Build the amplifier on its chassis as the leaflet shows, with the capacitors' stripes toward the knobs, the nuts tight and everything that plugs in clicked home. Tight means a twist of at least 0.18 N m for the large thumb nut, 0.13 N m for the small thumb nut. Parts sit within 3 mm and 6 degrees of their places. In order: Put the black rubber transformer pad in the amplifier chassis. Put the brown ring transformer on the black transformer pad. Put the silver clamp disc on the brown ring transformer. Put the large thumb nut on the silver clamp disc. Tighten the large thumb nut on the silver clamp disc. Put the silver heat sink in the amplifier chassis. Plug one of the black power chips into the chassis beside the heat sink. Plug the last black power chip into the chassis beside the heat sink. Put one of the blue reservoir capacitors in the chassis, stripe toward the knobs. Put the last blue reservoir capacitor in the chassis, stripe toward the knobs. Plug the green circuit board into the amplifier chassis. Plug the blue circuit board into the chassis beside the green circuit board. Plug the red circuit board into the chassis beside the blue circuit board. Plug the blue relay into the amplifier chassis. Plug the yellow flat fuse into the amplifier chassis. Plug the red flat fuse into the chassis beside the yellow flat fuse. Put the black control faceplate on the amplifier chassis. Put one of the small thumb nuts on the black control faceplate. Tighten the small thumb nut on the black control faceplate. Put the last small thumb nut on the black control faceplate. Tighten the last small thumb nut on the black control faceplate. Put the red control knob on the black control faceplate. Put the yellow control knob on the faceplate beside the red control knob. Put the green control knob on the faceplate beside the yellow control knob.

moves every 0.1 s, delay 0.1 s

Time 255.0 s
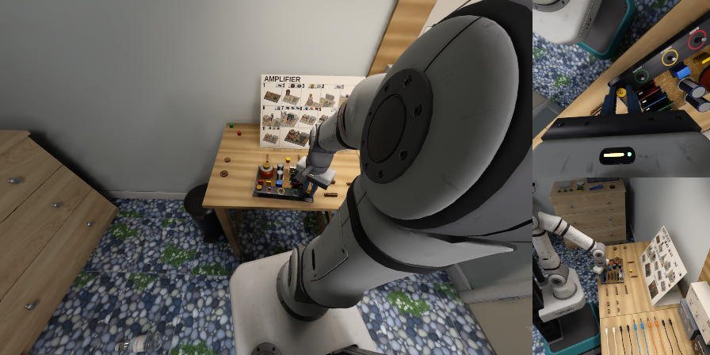C550 R538630340500600499434500575017e528515267 E486550

R500500501500552499500
R500500501500552499500
R500500501500552499500
R500500501500553499500
R500500501500553500500
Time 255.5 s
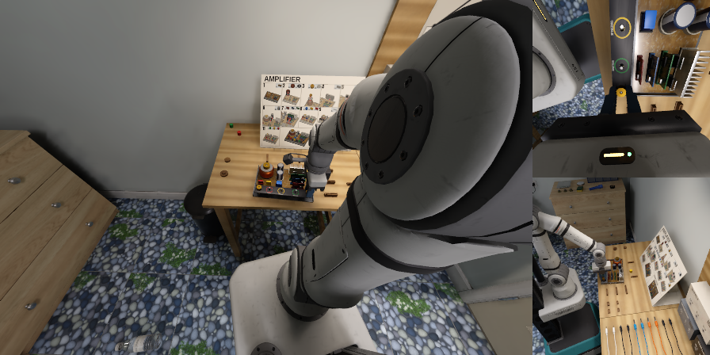C550 R538631340500600500512500599017e528515267 E486550

R500500500500552500500
R500500500500552499500
R500500500500552499500
R500500500500550499500
R500500500500545500500
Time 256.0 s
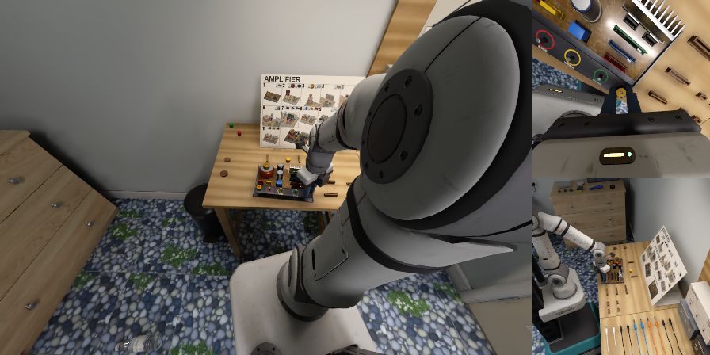C550 R538631340500600499587500549017e528515267 E486550

R500500500500539500500
R500500500500530500500
R500500500500521499500
R500500500500514499500
R500500500500509500500
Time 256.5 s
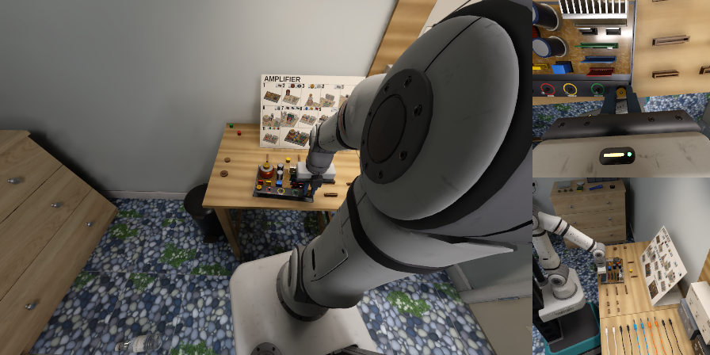C550 R538631340500600500600500494017e528515267 E486550

hold
hold
R500500500500501500515
R500500500500500500511
R500500500500500500500
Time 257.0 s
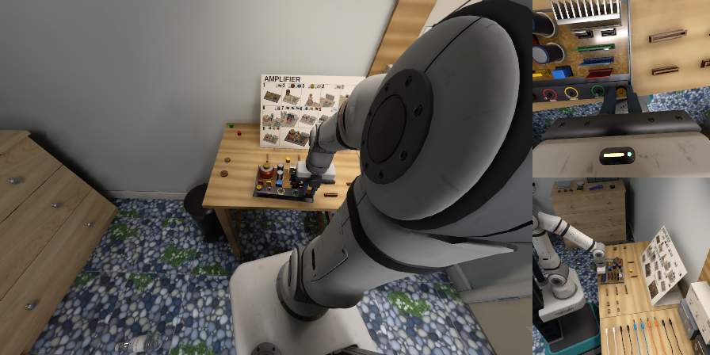C550 R538631340500600500599500489023e528515267 E486550

hold
hold
hold
R500492500
R499485501
R494481507
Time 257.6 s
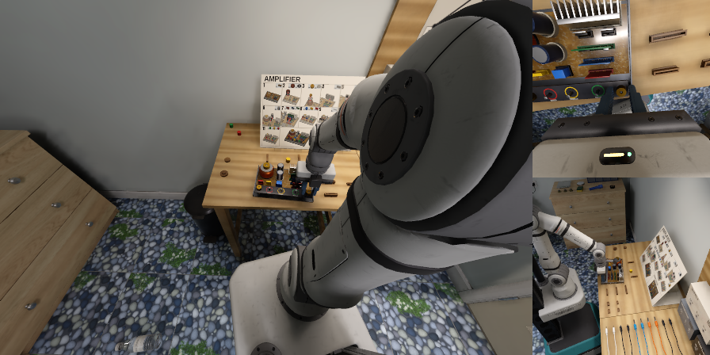C550 R538630340500600500599500489028e528515266 E486550

R488482516500500500504
R480486529
R472492539
R467497545
R466500545
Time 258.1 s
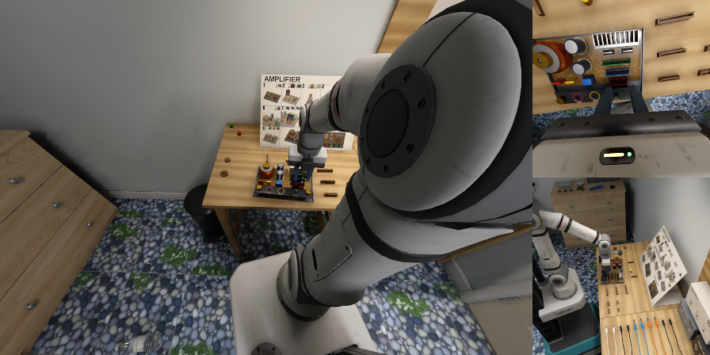C550 R529622351500600500599499489032e528515271 E486550

R466500545
R466500546
R466500546
R466500546
R466500546
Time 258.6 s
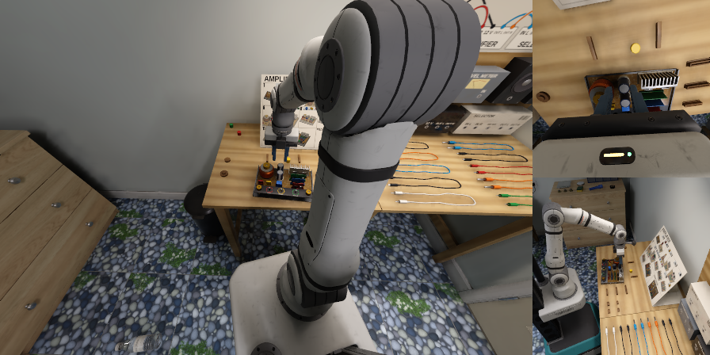C550 R511622375501600499599499489032e524517295 E486550

R466500546
R466500546
R466500546
R466500546
R466500546
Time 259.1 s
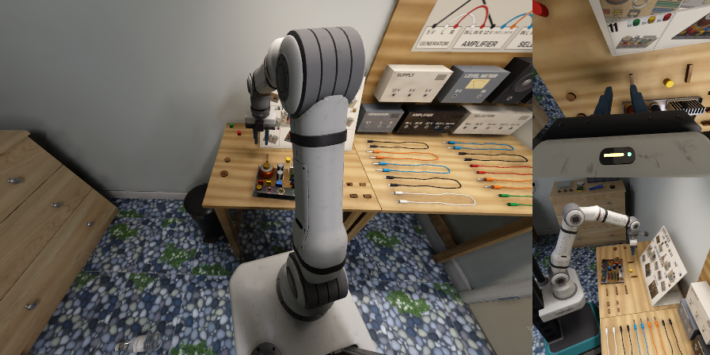C550 R493621399500600499599500489032e516526317 E486550

R466501546
R466502546
R466505545
R468510543
R473517537
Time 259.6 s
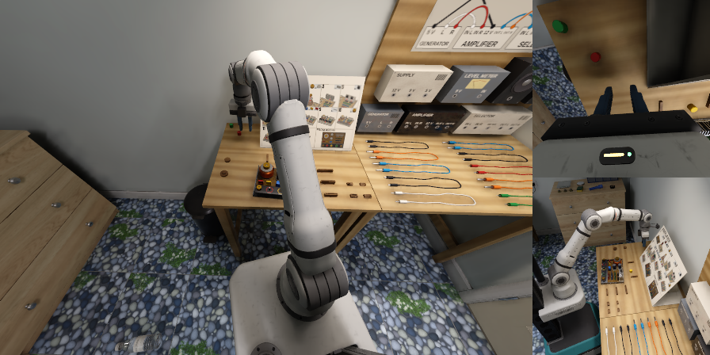C550 R475622423500600499599500489032e505543338 E486550

R480521528
R488519516
R495515507
R499507502
R500502500501500500500
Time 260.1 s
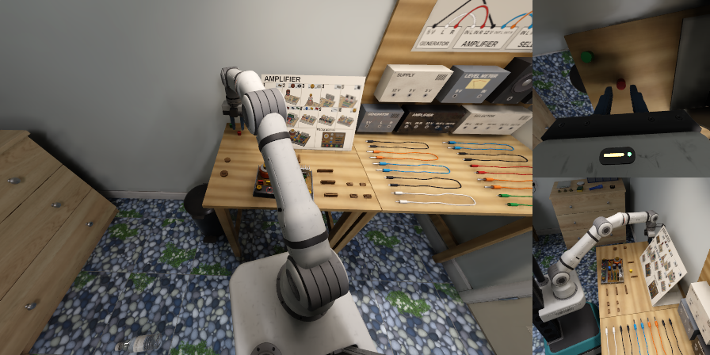C550 R466632436500600499599500489032e498559349 E486550

hold
hold
R500503500
R500508500
R500512500
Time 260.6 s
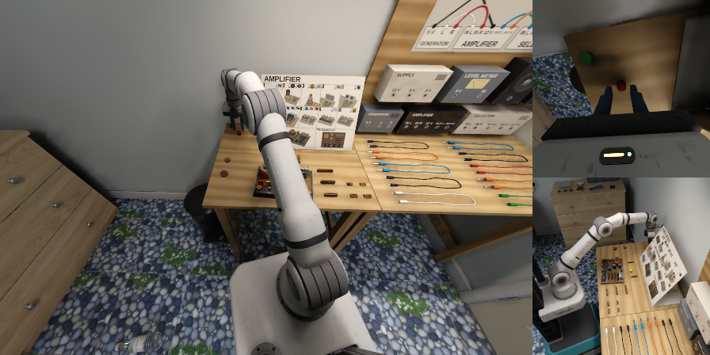C550 R466633436500600500599500489032e498559349 E486550

R500514500500500500492
R500511500
R500507499
R501503499
R500501500
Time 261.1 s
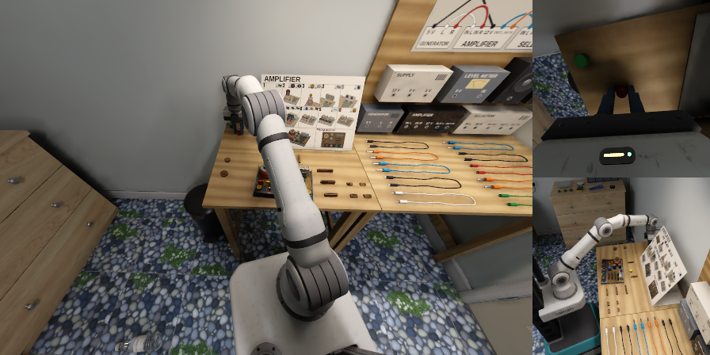C550 R466638436500600500599500489024e498560350 E486550

hold
R500500500500500500486
hold
hold
hold
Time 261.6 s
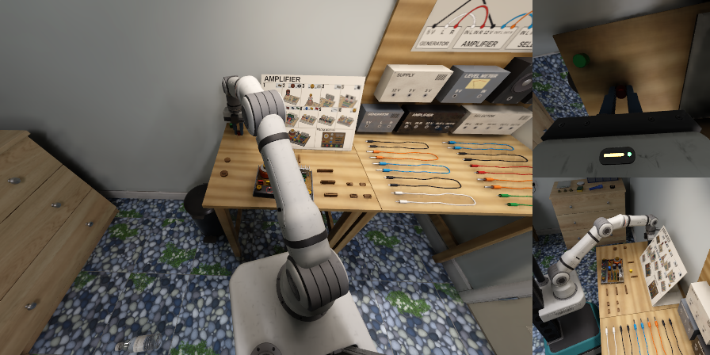C550 R466639436500600500599500489018e498560350 E486550

hold
hold
R500492500
R501483498
R504471489
R509465478
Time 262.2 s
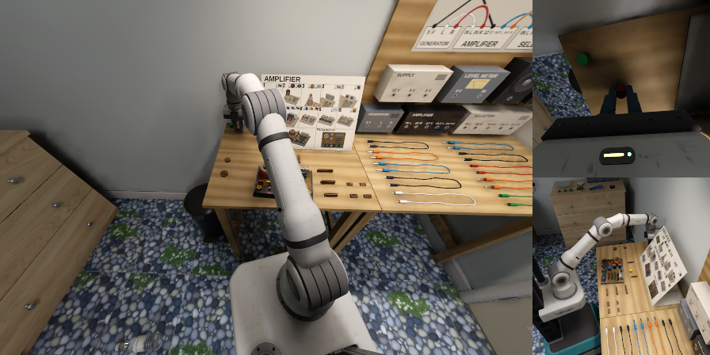C550 R467633434500600500599500489018e499557348 E486550

R514467464
R518475455
R521484449
R522489447
R522494447
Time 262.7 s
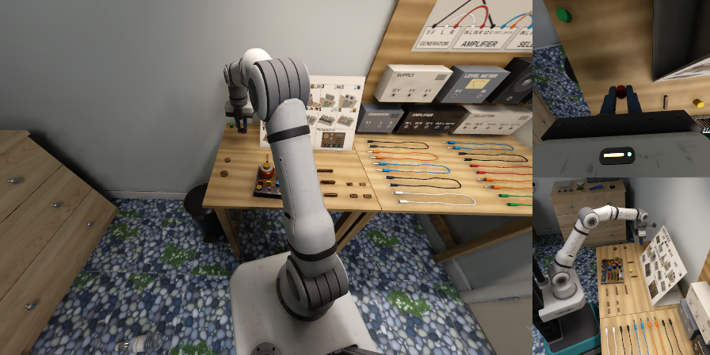C550 R475621414500600501599500489018e505538332 E486550

R521496447
R521499447
R522500447
R522500447
R522499447
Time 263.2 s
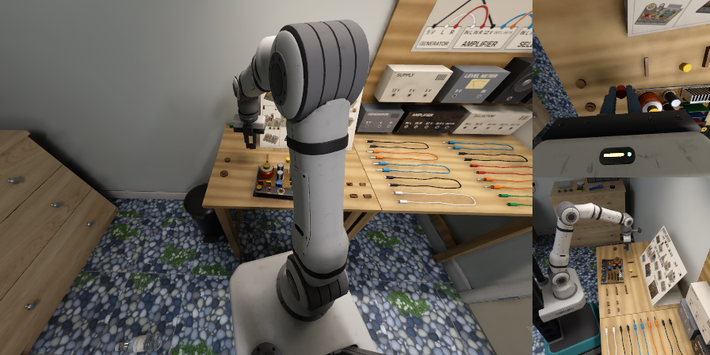C550 R486620386500600501599500489018e515523308 E486550

R522499446
R522500447
R521501447
R521503448
R519507454
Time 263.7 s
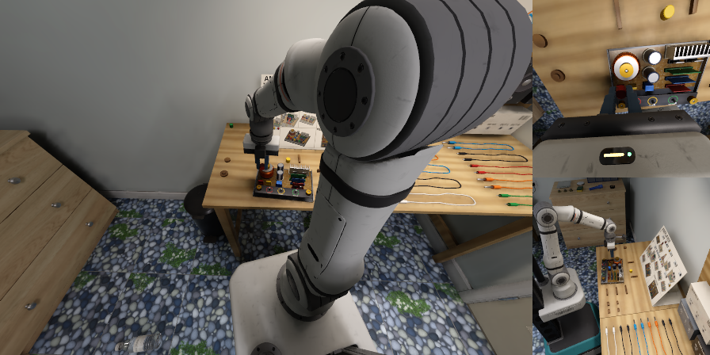C550 R498620358500600501599500489018e524515283 E486550

R515511463
R509513477
R504511489
R501507497
hold
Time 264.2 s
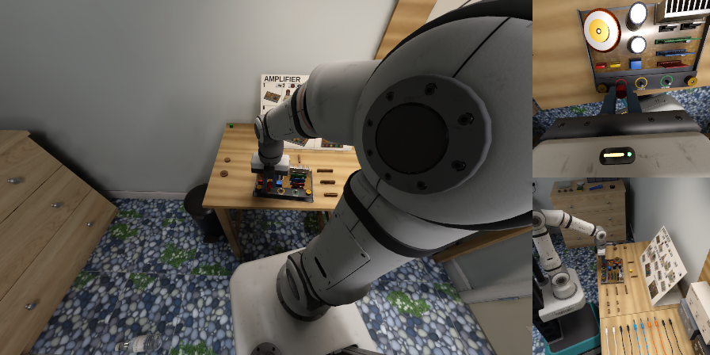C550 R503626344500600500599500489018e529515270 E486550

hold
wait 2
R500503500
R500506500
R500509500
R500511500
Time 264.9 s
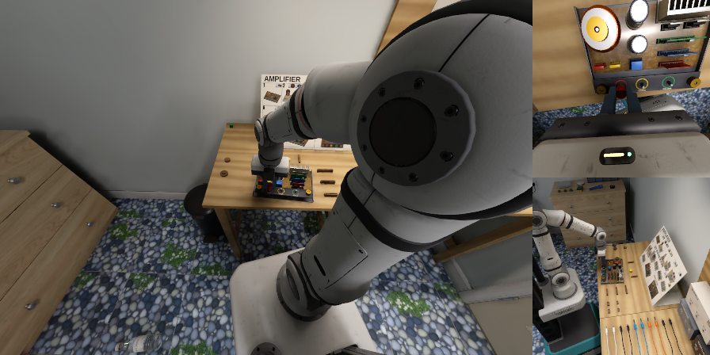C550 R503628344500600500599500489018e528515272 E486550

R500510500
R500507500
hold
hold
R500502500
R500501500500500500514
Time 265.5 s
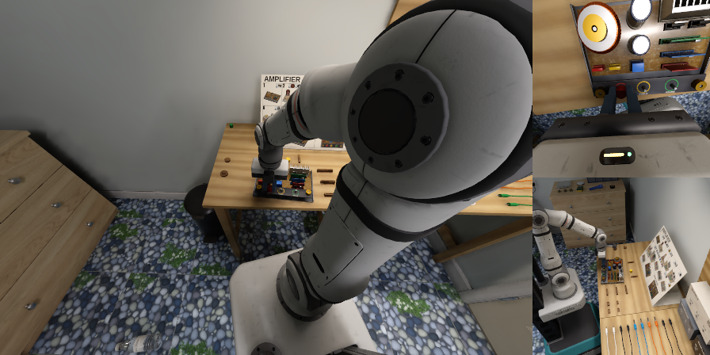C550 R503630344500600500599500489018e528515274 E486550

R500501500500500500511
hold
hold
R500499500
hold
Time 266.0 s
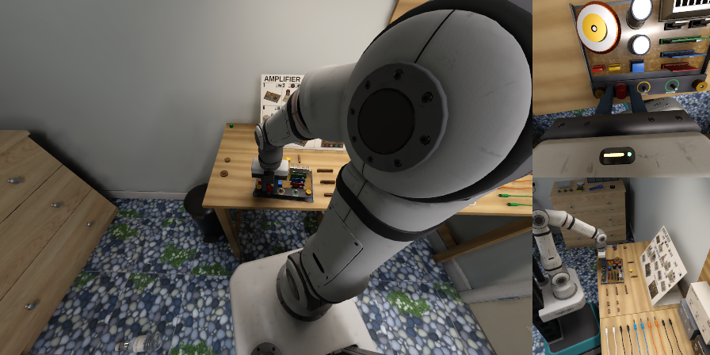C550 R503631344500600500599500489029e528515274 E486550

hold
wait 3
R500492500
R501484501
R505479508
R509479519500500500506
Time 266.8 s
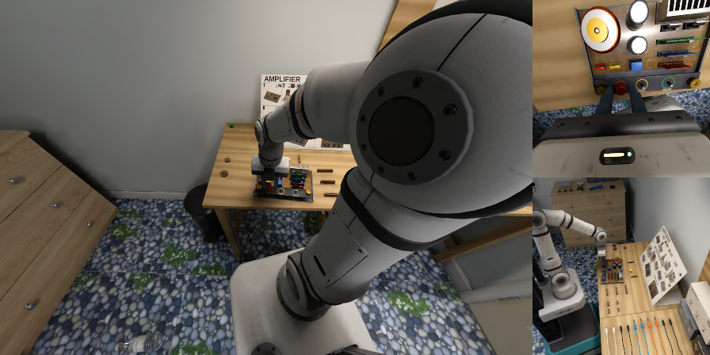C550 R504625345500600501599500489029e529515271 E486550

R515485534
R521492545
R524498551
R525501552500500500497
R525506552
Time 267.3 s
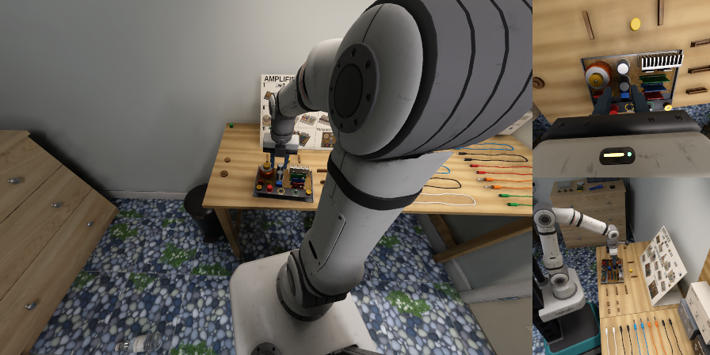C550 R515621368500600500599500489035e526516288 E486550

R524511550
R519518542
R515523532
R509521519
R503515508
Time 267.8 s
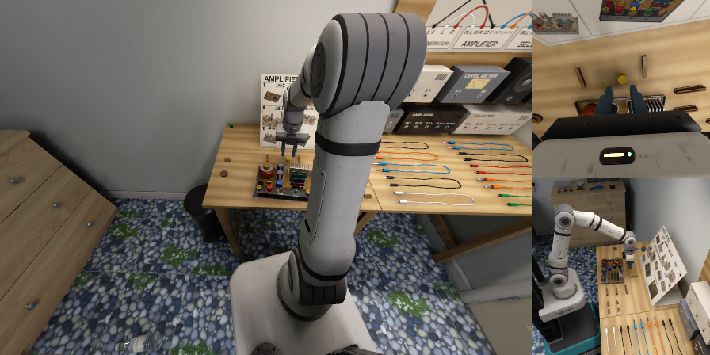C550 R524629387500600500599500489032e527521306 E486550

R500508501
R500503500
hold
hold
R500504500
R500508500
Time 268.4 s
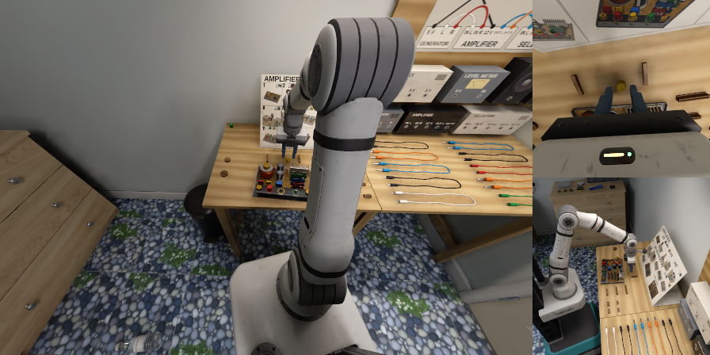C550 R524632388500600500599500489032e527522309 E486550

R500512500
R500513500500500500491
R500511500
R500507500
R501503499
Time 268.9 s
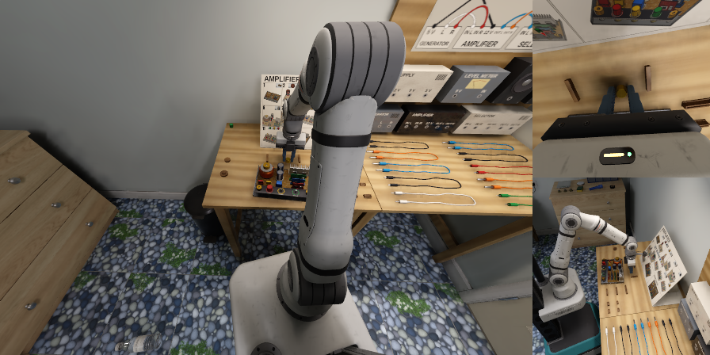C550 R524638388500600500599500489023e527523313 E486550

hold
R500500500
R500500500500500500486
hold
R500500500
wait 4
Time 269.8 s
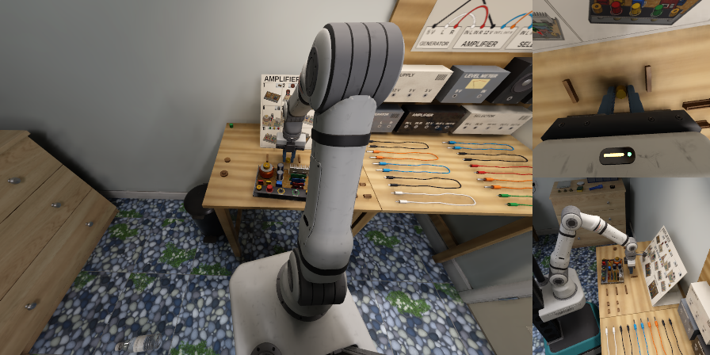C550 R524639388500600500599500489023e527523313 E486550

hold
hold
hold
R500492500
R500484499
R498472492
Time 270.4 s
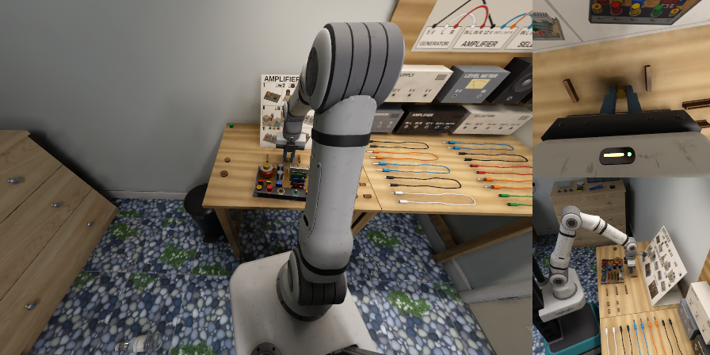C550 R524638388500600500599500489018e527523312 E486550

R496466483
R493467468
R490475456
R488484449
R488490447
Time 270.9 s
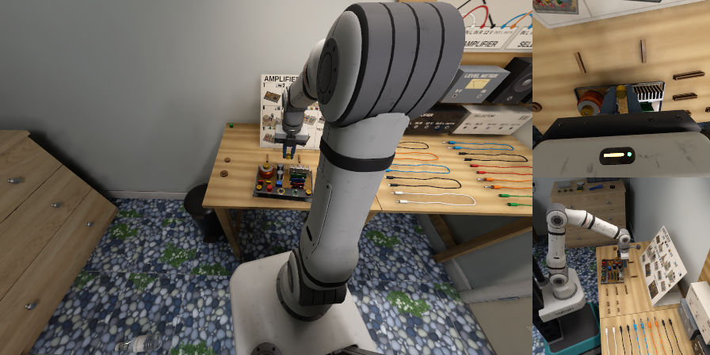C550 R521622373500600501599500489018e527516289 E486550

R488496446
R488500446
R489506454
R491511464
R495514479
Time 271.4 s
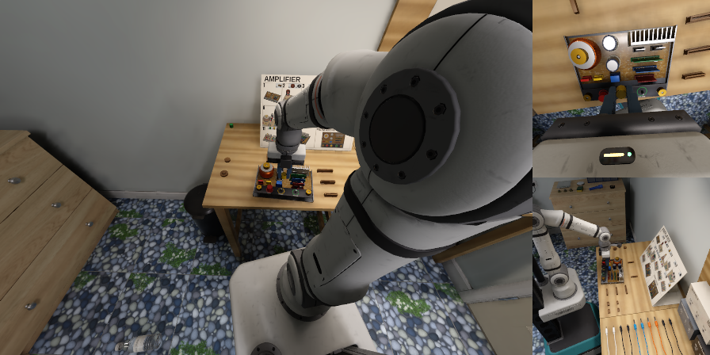C550 R515621349500600501599500489018e529515269 E486550

R498513491
R500508498
hold
R500500500
hold
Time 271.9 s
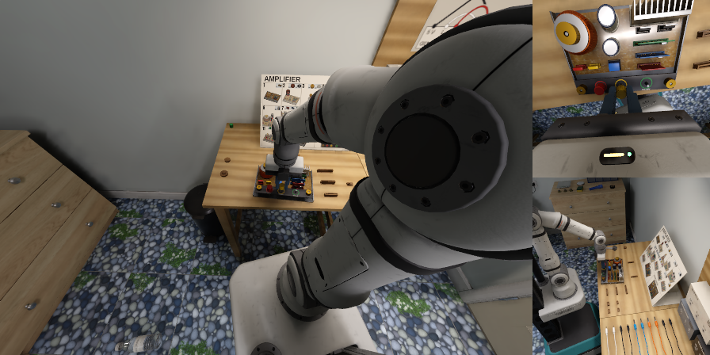C550 R514626343500600500599500489018e529515267 E486550

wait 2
R500502500
R500506500
R500510500
R500511500
R500509500
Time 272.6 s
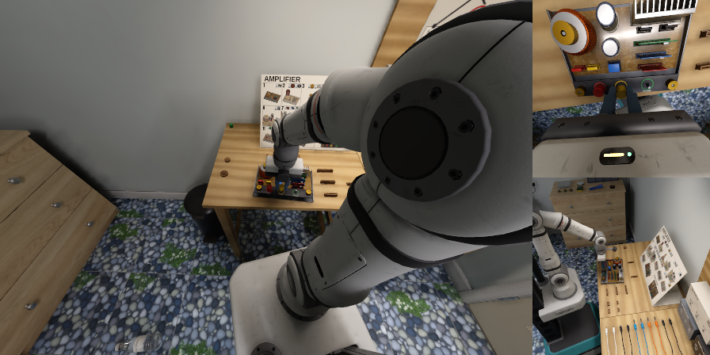C550 R514628343500600500599500489018e529515269 E486550

R500506500
hold
R500503500
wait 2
R500502500
R500501500500501500515
R500501500500501500510
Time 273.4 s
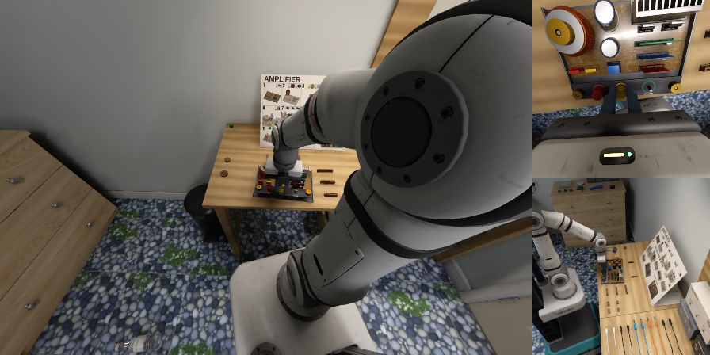C550 R514630343500600500599500488018e529515270 E486550

hold
hold
R500499500
hold
hold
hold
